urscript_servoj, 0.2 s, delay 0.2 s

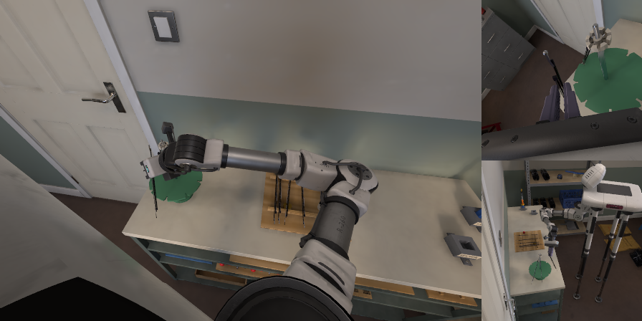R joints 12 80 -84 132 -117 56 55, 441 458 260, -5 76 -65, 93 -21 -31, 8. Torso joints 677. Base. Head 30 47. Camera 239 40 709, 59 34 -73, 50 -87 0
servoj([0.2029, 1.4046, -1.4731, 2.3000, -2.0373, 0.9836, 0.9632])
rq_move(235)
set_torso([0.677])
set_base([0.000, 0.000, 0.0000])
set_head([0.5249, 0.8211])

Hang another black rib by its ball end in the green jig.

servoj([0.1407, 1.1797, -1.5070, 2.2304, -2.3862, 0.9544, 1.2600])
rq_move(254)
